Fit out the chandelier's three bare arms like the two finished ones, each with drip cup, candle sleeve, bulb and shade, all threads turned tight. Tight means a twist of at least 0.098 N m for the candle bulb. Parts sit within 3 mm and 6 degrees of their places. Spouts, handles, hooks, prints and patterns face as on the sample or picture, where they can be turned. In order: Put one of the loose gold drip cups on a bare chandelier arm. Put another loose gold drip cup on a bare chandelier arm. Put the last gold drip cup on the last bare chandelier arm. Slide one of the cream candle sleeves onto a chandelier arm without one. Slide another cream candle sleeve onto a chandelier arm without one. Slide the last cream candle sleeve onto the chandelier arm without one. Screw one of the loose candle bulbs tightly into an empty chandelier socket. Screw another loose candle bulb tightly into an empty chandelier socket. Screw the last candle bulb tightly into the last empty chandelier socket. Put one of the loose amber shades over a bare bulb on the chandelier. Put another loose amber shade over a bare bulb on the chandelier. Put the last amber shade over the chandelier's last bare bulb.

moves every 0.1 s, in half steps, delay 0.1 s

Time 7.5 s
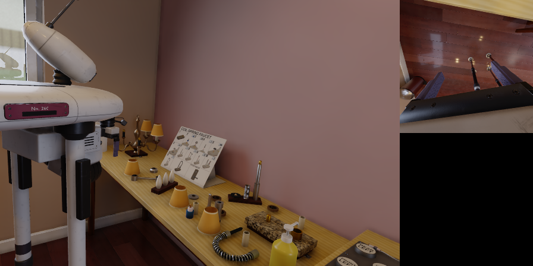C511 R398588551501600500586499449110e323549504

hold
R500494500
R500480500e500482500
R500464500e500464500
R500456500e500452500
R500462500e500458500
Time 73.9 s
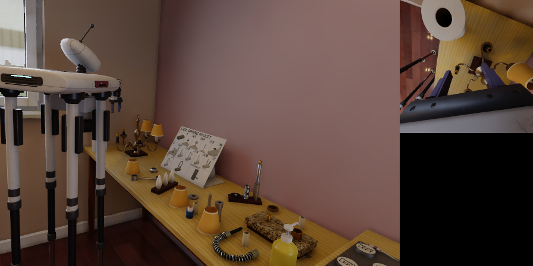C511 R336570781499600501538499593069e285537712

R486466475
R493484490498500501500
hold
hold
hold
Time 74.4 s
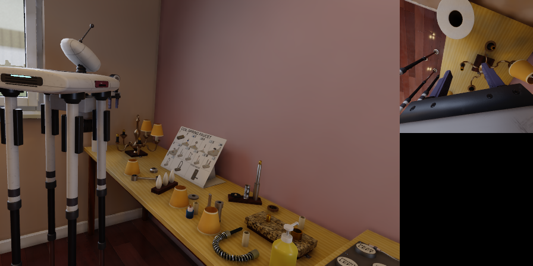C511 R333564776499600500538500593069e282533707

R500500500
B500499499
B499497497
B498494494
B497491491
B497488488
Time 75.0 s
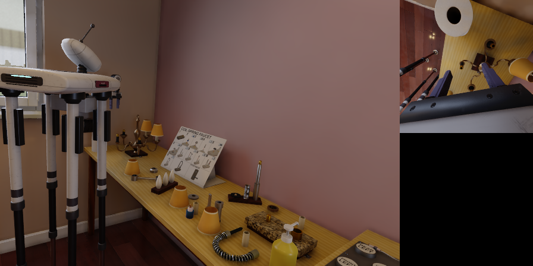C511 R337564776499600500539500592069e284533707

B496485486
B495482483
B494478480
B493475476
B492473474
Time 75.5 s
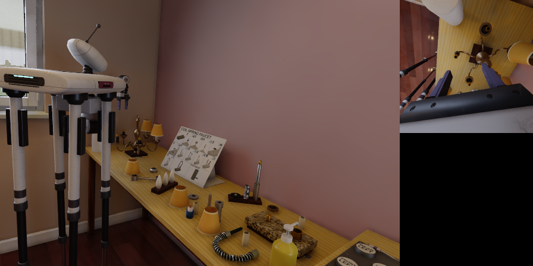C511 R356564771499600500544500590069e298533706

B491471471
B490468469
B490466466
B489463464
B488461462
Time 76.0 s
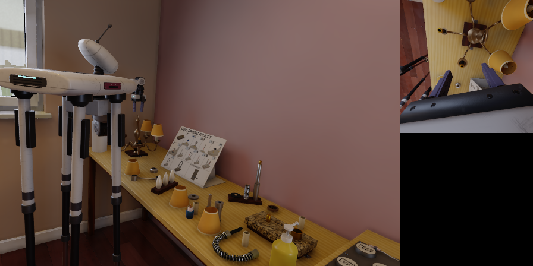C511 R390564760499600501553500585069e325533702

B487459461
B487458459
B487457458
B486455456
B486454455
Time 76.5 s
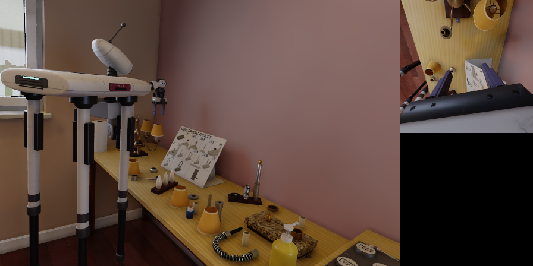C511 R433564740499600501565500576069e360533692

B485452454
B485452453
B484451452
B485451452
B485451452
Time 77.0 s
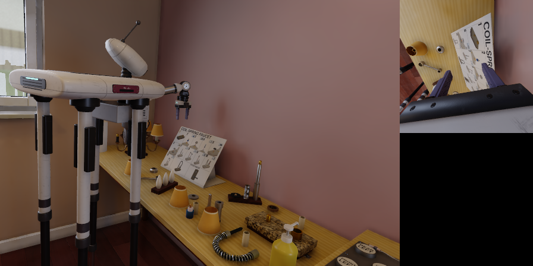C511 R479564710499600501576500565069e398533674

B485451453
B484452453
B484452453
B485453453
B486453454
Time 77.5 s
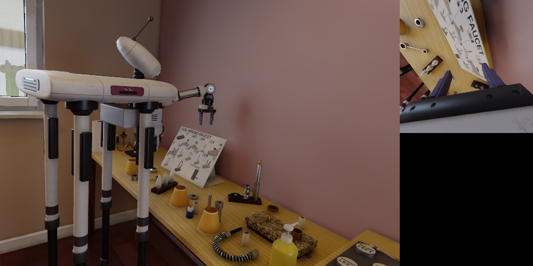C511 R520564672499600501586500551069e435533650

B486454456
B486455457
B487457458
B487459460
B488461462
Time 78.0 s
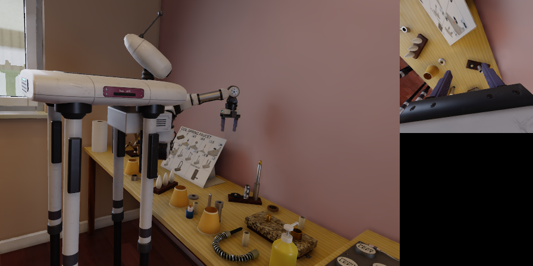C511 R552563631499600501593500538069e464533622

B488463464
B490465465
B490467468
B491469470
B492472473
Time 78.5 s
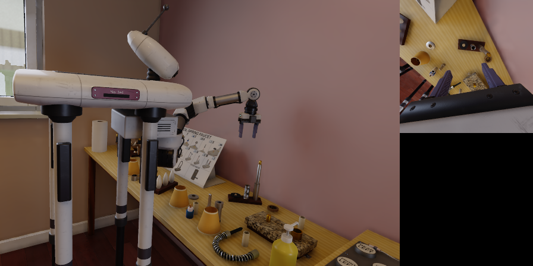C511 R572564596499600501596500526069e485533597

B493475475
B493478478
B494480481
B495483484
B497486487
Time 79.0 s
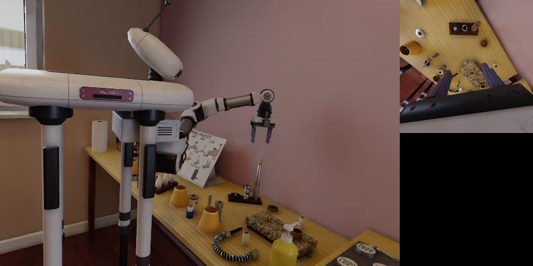C511 R583563571500600501598500519069e497533578

B497490490
B498493493
hold
hold
hold
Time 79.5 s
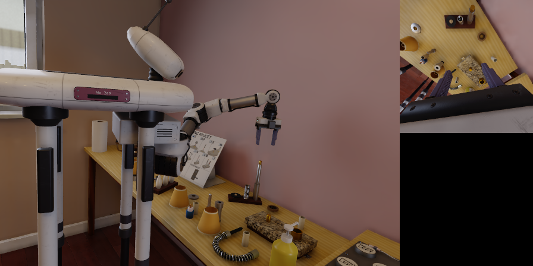C511 R586563563500600501599500516069e501533571

R504514505
R508528506
R518556511
R524578518
R530600523
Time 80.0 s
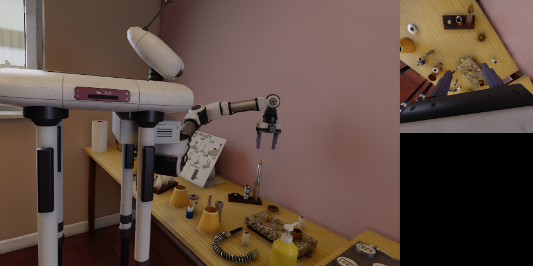C511 R589571565499600501599500516069e502535572

R532608524500498500500
R534614523
R534614525
R534614525
R533612528
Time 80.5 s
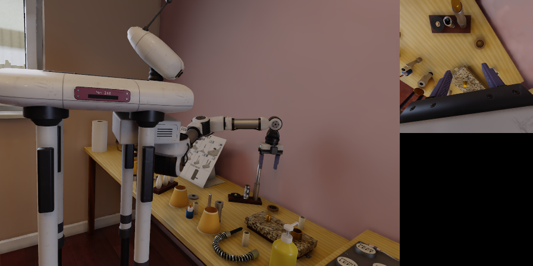C511 R597599571499600501599501517069e507549575

R534612525499498498500
R534612525
R534614525
R533612526
R530604525
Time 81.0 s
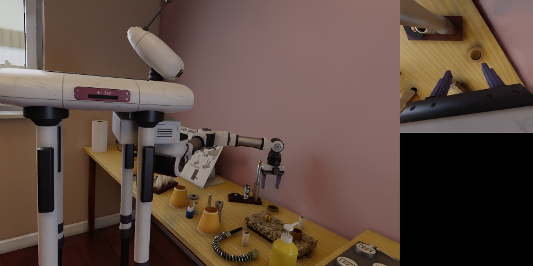C511 R605628577499600501598501517069e514563575

R525592522
R519570515
R511546509
R506520505
hold
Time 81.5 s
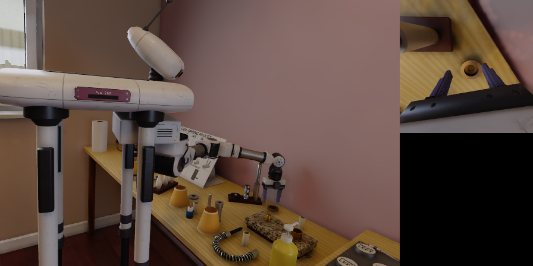C511 R609646581499600501599501517069e520574573

hold
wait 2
R507502494498500501500
R511508486
R515518479
R515528479
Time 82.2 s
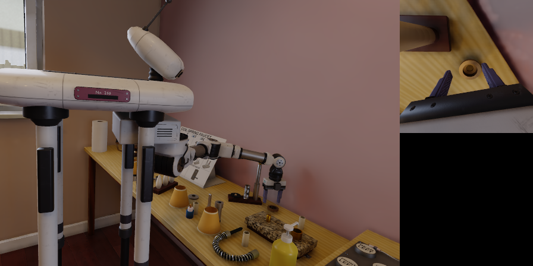C511 R610647580499600500598501517069e522575572

R511534486
R505536494
R502528499
R500516500
R500508500
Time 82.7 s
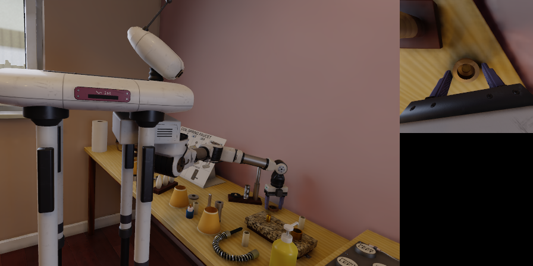C511 R613654577499600501599501517069e524579570

hold
hold
R500498500500500500497
hold
hold
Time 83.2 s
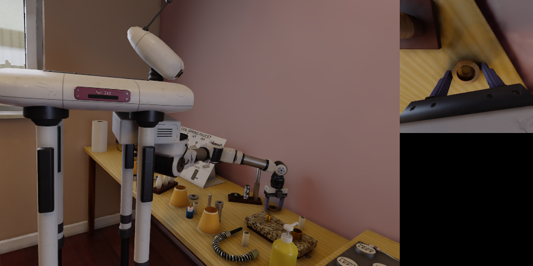C511 R613655577499600501599501517069e524580570

hold
R500500500500500500497
hold
R500500500500500500497
hold
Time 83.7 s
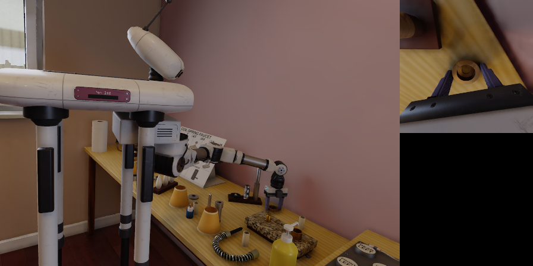C511 R613655577499600501599501517064e524580570

R500502500500500500497
hold
R500500500500500500497
hold
hold
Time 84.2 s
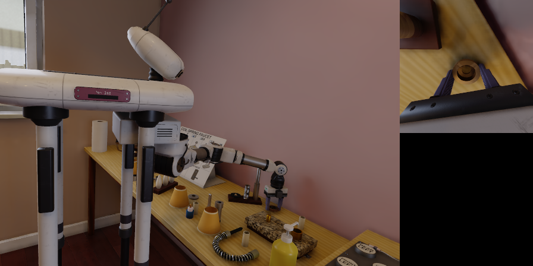C511 R613655577499600501599501517057e524580570

hold
R499488498
R497474497
R492450494
R487430491
R482410487
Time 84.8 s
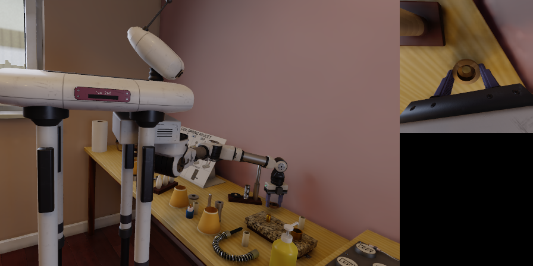C511 R612648576499600501599501517057e523577571

R477400484
R474394483
R472394483
R471394486
R470394490
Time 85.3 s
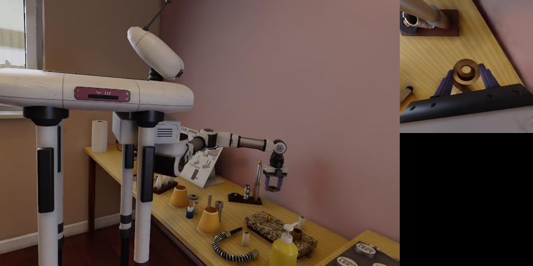C511 R606623572500600501598500517057e516564574

R469396494
R467396495
R467394495
R468394497
R468394497
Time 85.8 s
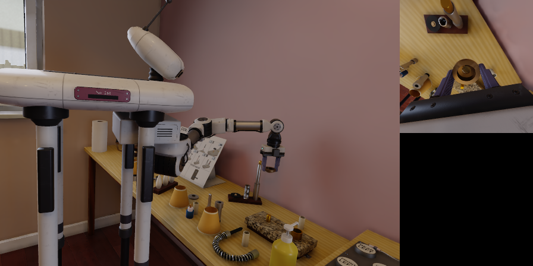C511 R598596571500600500598500518057e509550575

R466398497
R470406496
R475420499
R483440499
R489462499
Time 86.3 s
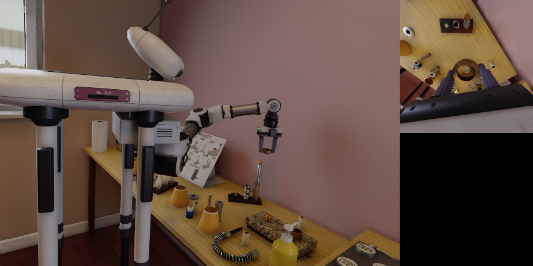C511 R591573571500600500598500518057e504539573

R494482500
hold
hold
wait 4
R501500498
hold
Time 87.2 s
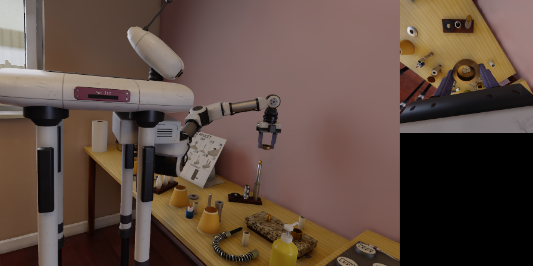C511 R590570570500600500598500518057e503536572

hold
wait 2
B500502503
B501506508
B502510516
R499502504 B504515523
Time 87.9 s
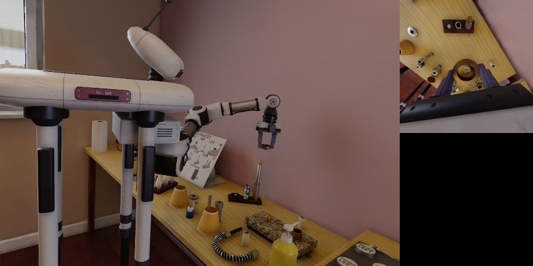C511 R589569572499600500598501519057e502536573

B505520529
B505524535
B506528541
B506531547
B507535551
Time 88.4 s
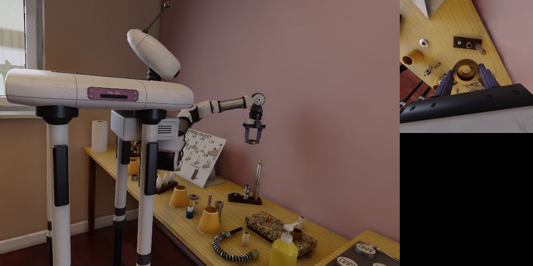C511 R575570600499600500596501529057e489536591

B507538556
B508541560
B508543564
B508545567
B508547569
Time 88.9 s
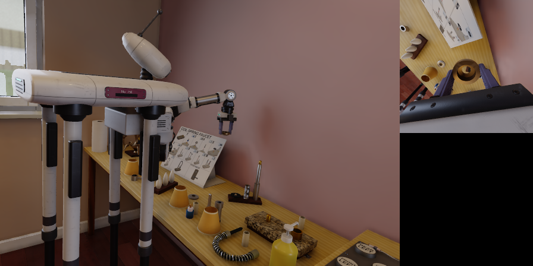C511 R541570646499600500588501547057e458536621

B509548571
B509549571
B509549572
B508548571
B508547571
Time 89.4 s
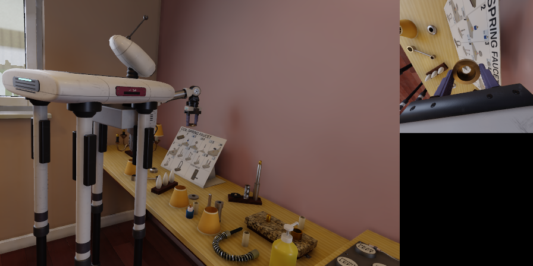C511 R487570693500600500574501567057e413536648

R499498498 B508546569
B508545567
B508544564
R500498500501502502500 B508541560
B508538556
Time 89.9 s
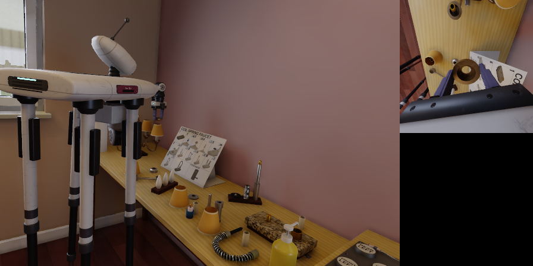C511 R425570724500600499556501583057e364536663

R502500499 B507534551
B506531547
B505528541
B505524535
B505520529
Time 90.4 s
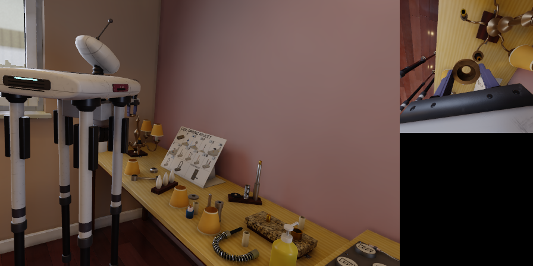C511 R376570737499600499542501591057e326536667

B504515523
B502510516
B501506509
hold
hold
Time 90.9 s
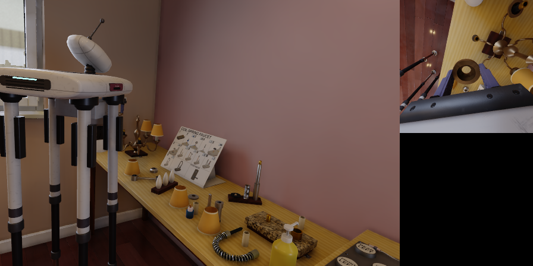C511 R355570740499600499535501594057e311536666

hold
hold
hold
hold
hold
hold
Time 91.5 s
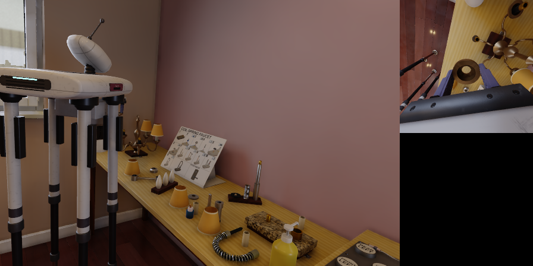C511 R355570740499600499535501594057e311536666

R497506505
R495516512
R490532524500502500500
R485546536
R482560545500502500500
R479570550500502500500
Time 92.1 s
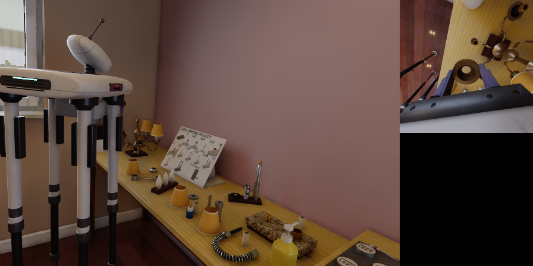C511 R353575745499600499536501593057e311539668

R481566547500504500500
R481556541
R488538529502502499500
R491524519
hold
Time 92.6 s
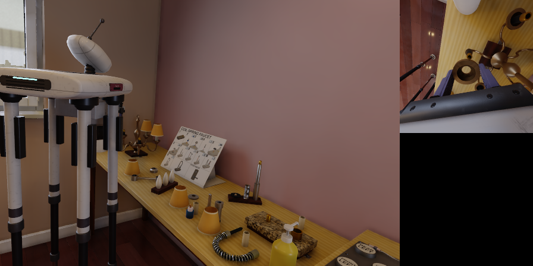C511 R349590755499600499538501593057e313547674

R499504502
R500500500
hold
hold
hold
hold
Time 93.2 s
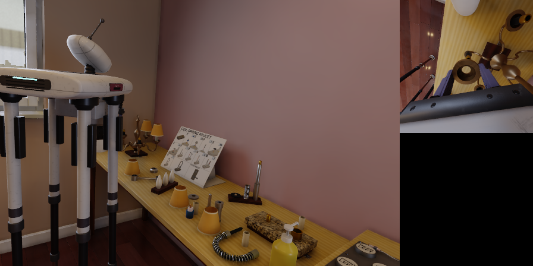C511 R348592756499600500538501593057e313548674

R500498500
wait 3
R501508502
R501520502
R503538503
R506552505
R507558504
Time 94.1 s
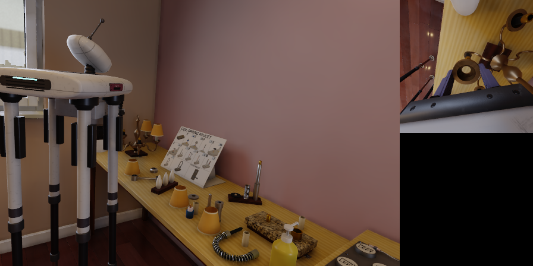C511 R348595756499600500538501593057e313550674

R505556503
R502548501
R501538502
R500532500
R500530500
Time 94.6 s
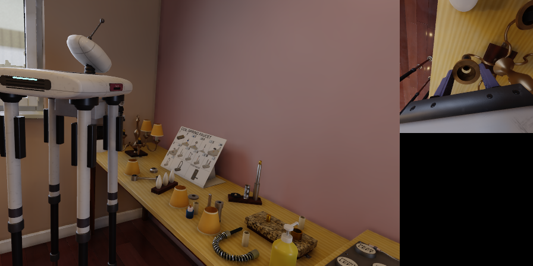C511 R349608757499600500538501593057e312556675

R500536500
R500544500
R500552500
R500552500
R498546501
